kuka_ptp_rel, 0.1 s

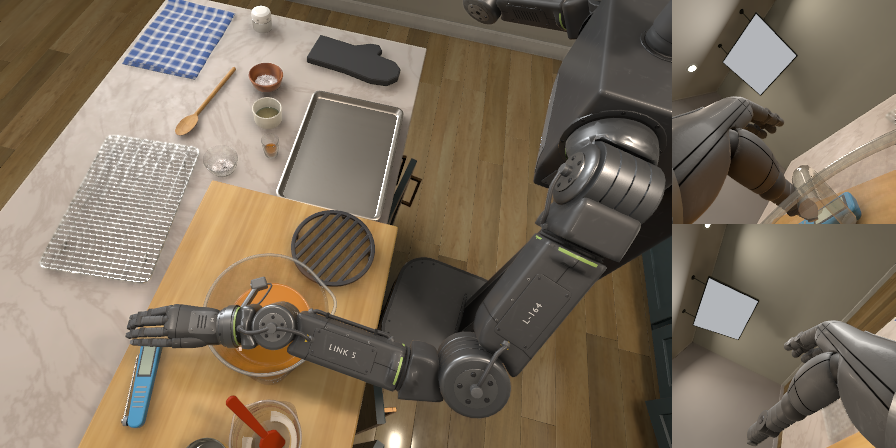R joints 53 34 -17 113 -112 50 -77, 556 -98 586, 12 98 17, 99 -10 -13, 81, tips 13 -10 103, 18 89 104, 3 90 105, -11 90 102, -24 88 86. L joints 8 50 -4 82 -15 -21 67, 598 552 186, 63 27 -72, -67 -28 -69, 81, tips 10 10 103, 18 -89 104, 3 -90 105, -11 -90 102, -24 -88 86. Torso joints 918. Camera 303 630 881, 14 -47 -87, -92 -38 6

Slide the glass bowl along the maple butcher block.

R: PTP_REL {A1 0.01, A2 -0.01, A3 -0.01, A4 0.07, A5 -0.06, A6 0.03, A7 0.08}
L: PTP_REL {A1 0.95, A2 -1.06, A3 -0.78, A4 0.22, A5 -0.51, A6 0.26, A7 -0.63}
L: SET_thumb({thumb_x 1.3, thumb_y 0.5, thumb_z 0.1})
